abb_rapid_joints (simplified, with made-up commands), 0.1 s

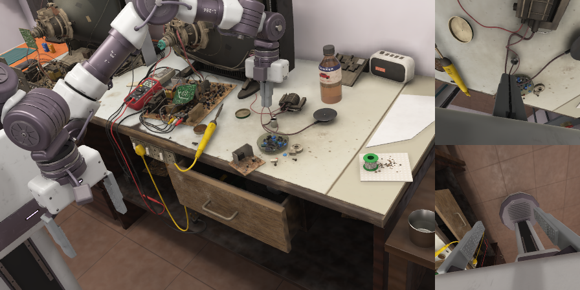R joints 154 -5 -118 104 -36 53 -150, 370 75 197, 0 0 -100, 0 -100 0, 104. L joints -25 130 -43 70 -21 67 16, 309 676 69, -2 -21 -98, 100 7 -4, 1. Torso joints 506. Camera 946 -123 690, -61 56 -57, 76 62 -20
T_ROB_R: MoveAbsJ [153.5,-4.9,-117.9,104.0,-36.4,52.8,-150.4], v10, fine, tool0;
T_ROB_R: g_MoveTo 104.0;
T_ROB_L: MoveAbsJ [-24.7,130.3,-42.6,70.2,-21.2,66.7,16.2], v10, fine, tool0;
T_ROB_L: g_MoveTo 0.9;
Set_torso [506.0];

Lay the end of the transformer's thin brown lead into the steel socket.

T_ROB_L: MoveAbsJ [-29.6,127.9,-41.5,61.9,-16.5,74.8,11.0], v400, fine, tool0;
T_ROB_L: g_MoveTo 0.0;
